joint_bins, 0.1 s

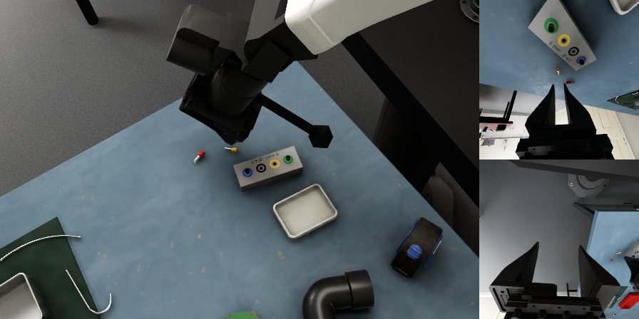R joints -1 0 100 77 89 -1, 302 -301 192, 5 1 -100, -1 100 1, 75. L joints 37 32 93 27 86 -7, 432 12 52, 33 -34 -88, 71 70 0, 18. Camera 527 365 635, -13 -47 -88, -89 43 -10

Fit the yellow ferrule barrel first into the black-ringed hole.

128 128 128 128 128 128 255 128 128 129 126 128 128 60
